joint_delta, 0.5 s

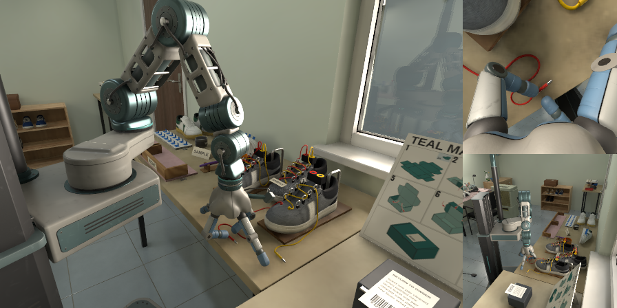R joints -25 110 40 121 0 19 113, 241 -249 -2, 0 1 -100, -96 30 0, 13, tips 0 -16 128, 130 0 132, 0 16 127, -130 0 132. Torso joints 591. Base. Camera -229 -583 456, 77 54 -35, 58 -82 0

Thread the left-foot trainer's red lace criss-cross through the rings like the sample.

R506495534491500473499500t500500500i501500499m500500501r499500499
